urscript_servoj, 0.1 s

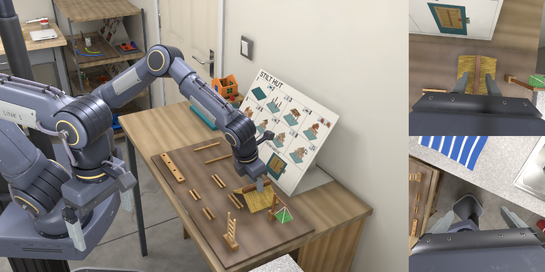R joints 23 -12 2 96 -18 88 9, 290 -404 303, 0 0 -100, -50 -87 0, 110. L joints -24 60 5 65 -43 61 77, 615 5 74, 27 16 -95, 50 -87 0, 40. Torso joints 574. Base. Camera 511 -907 827, -5 84 -54, 100 6 0
servoj([0.3988, -0.2059, 0.0417, 1.6754, -0.3192, 1.5425, 0.1552]) # right
rq_move(0) # right
servoj([-0.4135, 1.0528, 0.0820, 1.1296, -0.7582, 1.0646, 1.3453]) # left
rq_move(162) # left
set_torso([0.574])
set_base([0.000, 0.000, 0.0000])

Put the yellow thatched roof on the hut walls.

servoj([-0.4129, 1.0554, 0.0806, 1.1318, -0.7594, 1.0597, 1.3479]) # left
set_base([0.000, 0.000, -0.0005])
